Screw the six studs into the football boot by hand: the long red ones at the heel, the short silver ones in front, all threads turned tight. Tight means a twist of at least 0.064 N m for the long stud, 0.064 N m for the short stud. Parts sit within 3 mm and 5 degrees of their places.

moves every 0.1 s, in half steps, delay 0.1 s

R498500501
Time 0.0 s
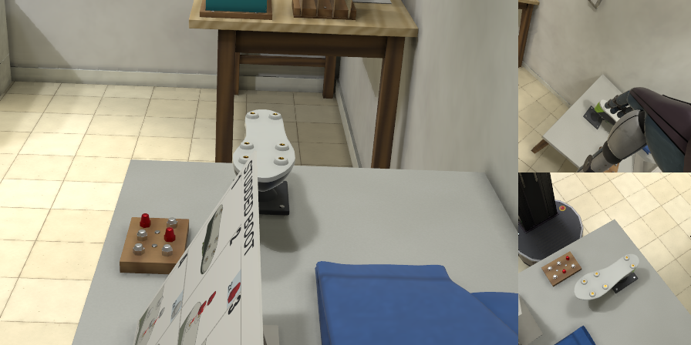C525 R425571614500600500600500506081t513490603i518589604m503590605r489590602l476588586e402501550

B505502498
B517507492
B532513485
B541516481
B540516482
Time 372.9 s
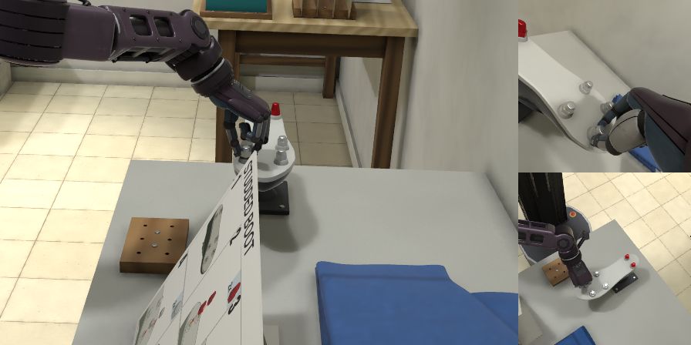C525 R499634548500600500600500500006t513526605i514551606m505538558r492534553l482533548e433574497

Rt497497500i502503500
Rt492500500i507500500
Rt488504500i510497500
Rt490505500i510495500
Rt496507499i504493499
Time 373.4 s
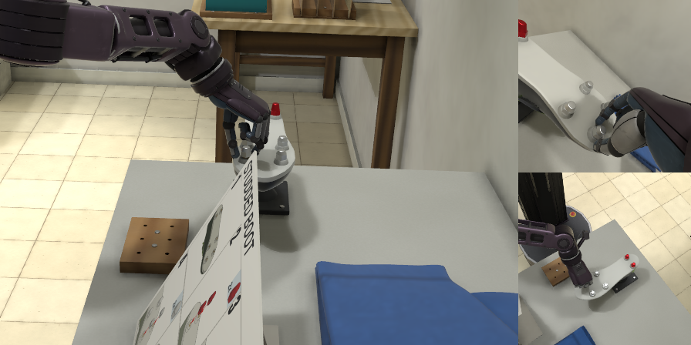C525 R499634548500600500600500500008t504524605i521552606m505538558r492534553l482533548e433574497

Rt505511498i497489497
Rt510514497i493485495
Rt513509499i495489497
Rt512508499
Rt512509498i496490496
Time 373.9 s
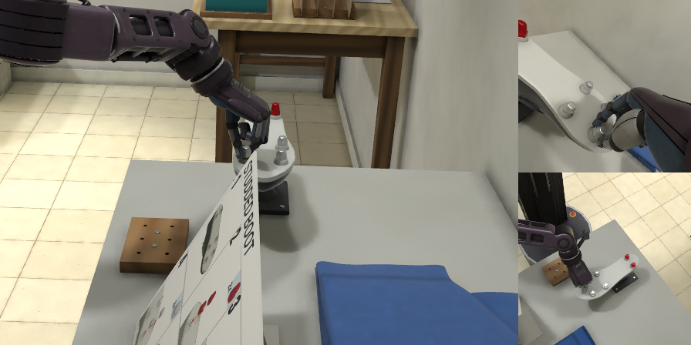C525 R499634548500600500600500500000t505530605i522546606m505538558r492534553l482533548e433574497

Ri495489495
Rt510512496i495488494
Rt510513495i496487494
hold
Rt509515494i497486494
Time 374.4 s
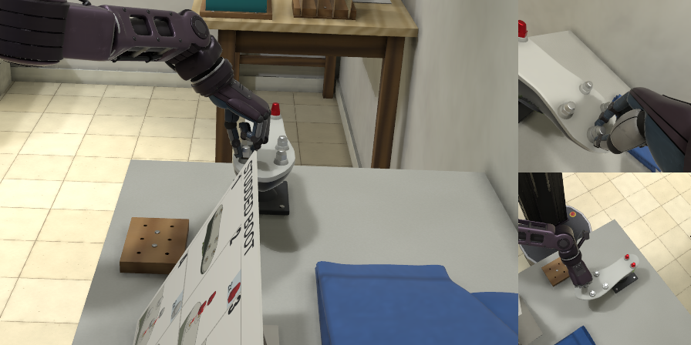C525 R499634548500600500600500500003t509528605i518549606m505538558r492534553l482533548e433574497

hold
Rt503500500i497500500
Rt501497500i500503500
Rt501495500i500504500
Rt499496499i501503499
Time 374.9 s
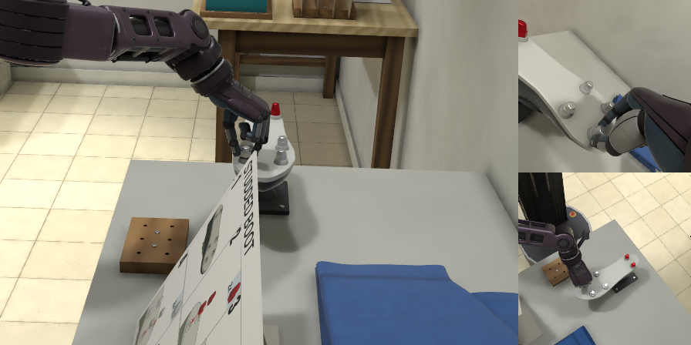C525 R499634548500600500600500500007t513525605i513552606m505538559r492534553l482533548e433574497

Rt494498500i505501500
Rt489502500i509498500
Rt488505500i510495500
Rt493507500i507494500
Rt501510499i500491498
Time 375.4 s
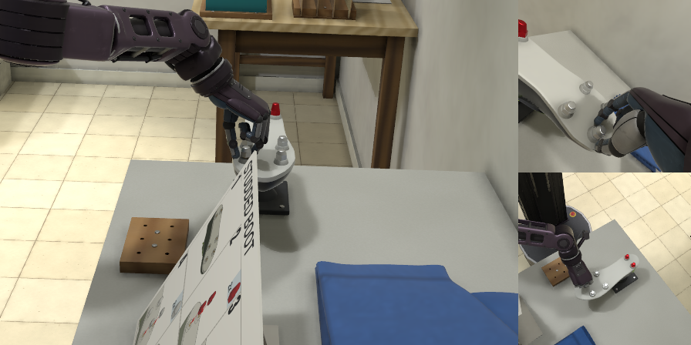C525 R499634548500600500600500500007t503525605i523551606m505538558r492534553l482533548e433574497

Rt509513498i495487496
Rt511514497i493486494
Rt512508499i495490496
Rt512508498
Ri496490496
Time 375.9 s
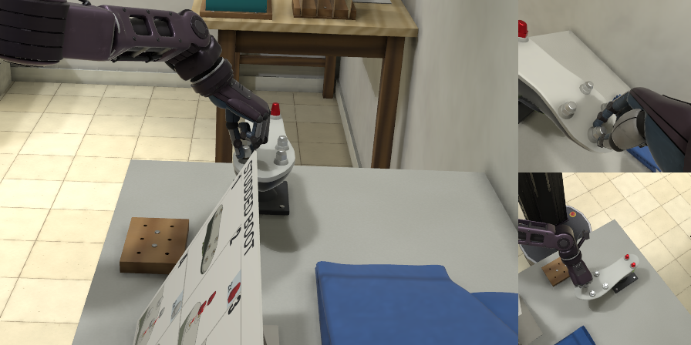C525 R499634548500600500600500500000t505530605i521546605m505538558r492534553l482533548e433574497

Rt511511496i496489495
hold
Rt510514495i497487494
Ri497486494
hold
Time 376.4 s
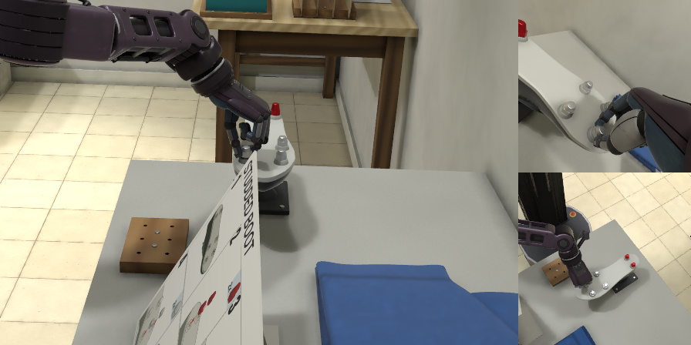C525 R499634548500600500600500500003t510528605i517549606m505538558r492534553l482533548e433574497

hold
Rt502498500i499501500
Rt501495499i499504500
Ri499504500
Rt496497500i503502500
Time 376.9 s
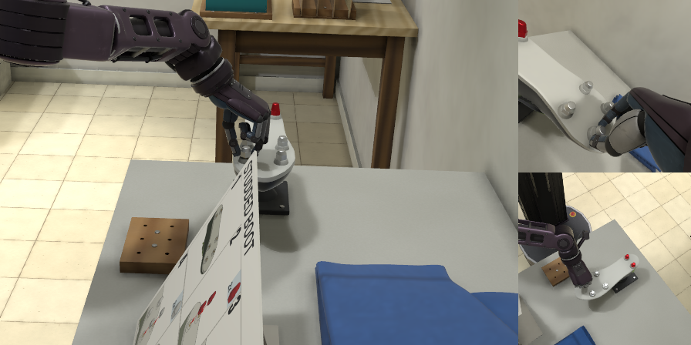C525 R499634548500600500600500500008t514525605i513552606m505538558r492534553l482533548e433574497

Rt491501500i508500500
Rt488504500i511496500
Rt491507500i509494500
Rt498508500i503492499
Rt506512499i496489497
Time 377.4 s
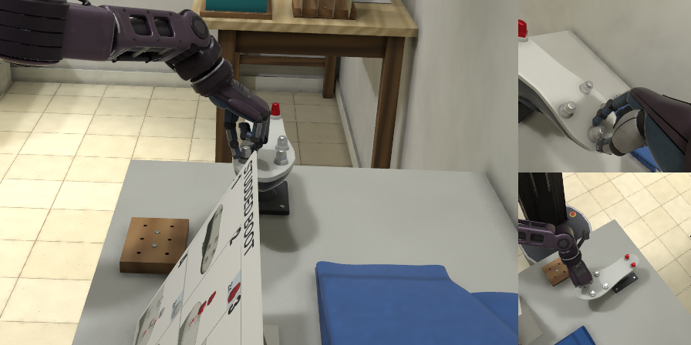C525 R499634548500600500600500500004t502527605i524550606m505538558r492534553l482533548e433574497

Rt511514498i493486495
Rt512509498i494489496
Ri496490496
Rt512509497i496490495
Rt511511497i496489495
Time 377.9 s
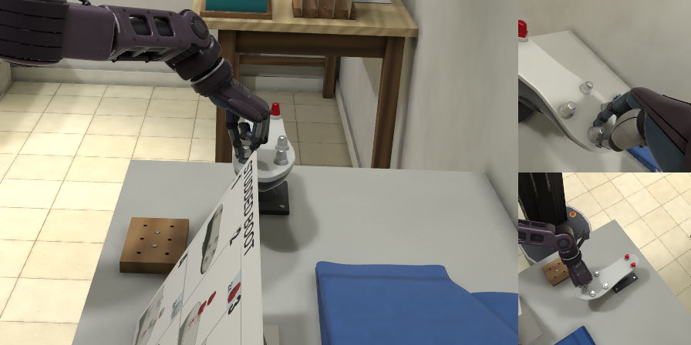C525 R499634548500600500600500500000t506530605i521547606m505538558r492534553l482533548e433574497

Rt510512496i495488494
hold
Rt509514494
Rt508515494
hold
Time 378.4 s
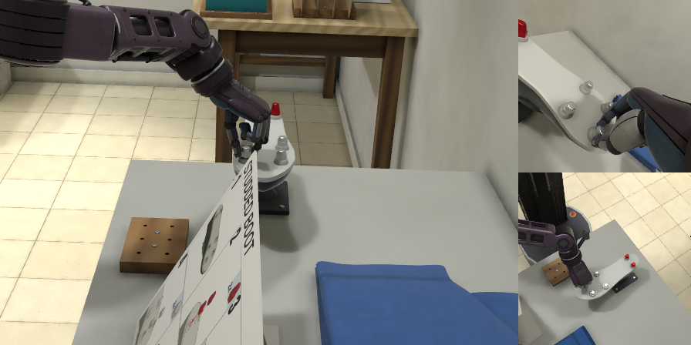C525 R499634548500600500600500500004t512527605i515550606m505538558r492534553l482533548e433574497

Rt501500500i498500500
Rt501496500i498503500
Rt500495500i498504500
Rt498496500i501503500
Rt493499500i506501500
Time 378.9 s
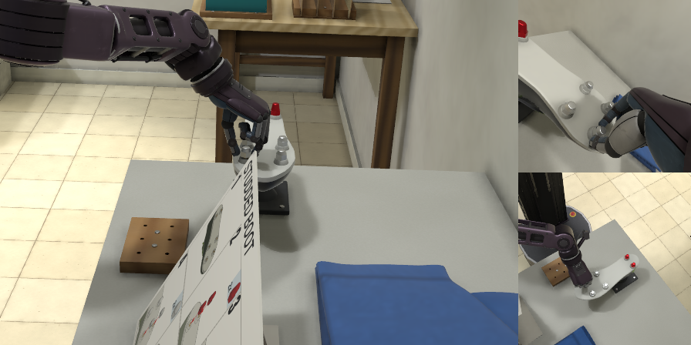C525 R499634548500600500600500500009t514523605i513553606m505538559r492534553l482533548e433574497

Rt489503500i510497500
R499500503t489506500i511495500
Rt495507499i506493499
Rt503510499i498490498
Rt510514498i494486496
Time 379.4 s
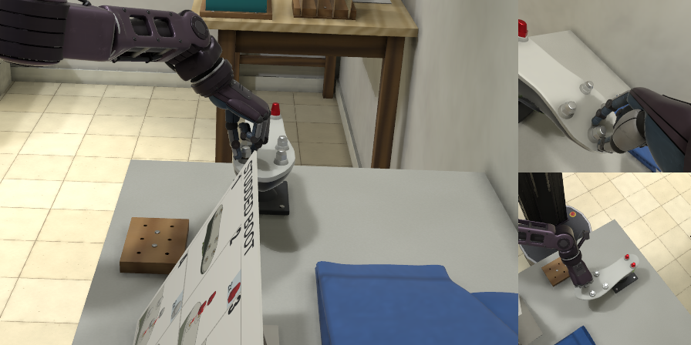C525 R499634548500600500600500500002t502528605i525548606m505538558r492534553l482533548e433574497

Rt511513498i493486495
Rt512509499i495490496
Rt512509498
Rt512510497
Rt511512496i496489494
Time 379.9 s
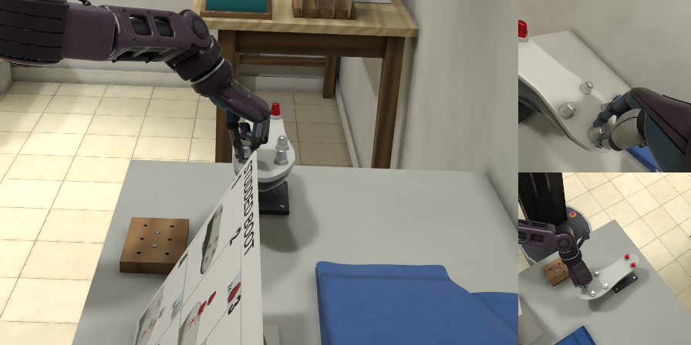C525 R499634548500600500600500500001t506529605i520547606m505538558r492534553l482533548e433574497

Rt511513495i496488494
Ri496487494
Rt509515494
hold
hold
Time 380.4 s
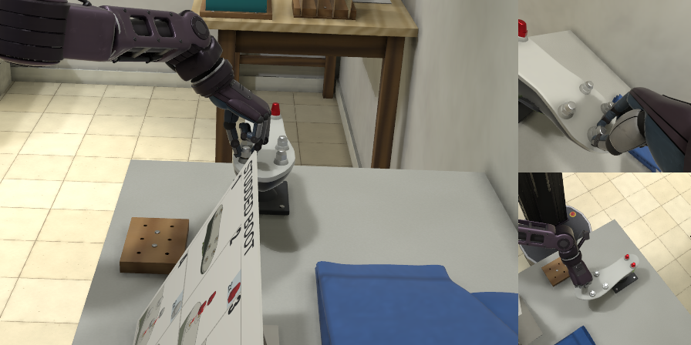C525 R499634548500600500600500500004t513527605i514550606m505538558r492534553l482533548e433574497

Rt501498500i499502500
Rt500495500i499505500
Rt499495500i500504500
Rt494497500i504502500
Rt490501500i509499500
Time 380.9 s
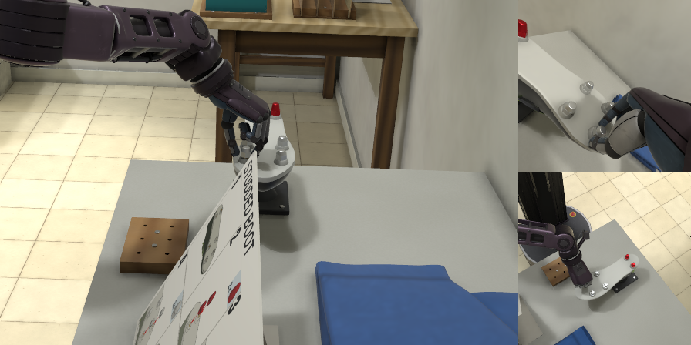C525 R499634548500600500600500500010t514523605i513554606m505538558r492534553l482533548e433574497

Rt488505500i511496500
Rt492507500i507494500
Rt500509499i501491498
Rt508513498i495487496
Rt511514497i493486495
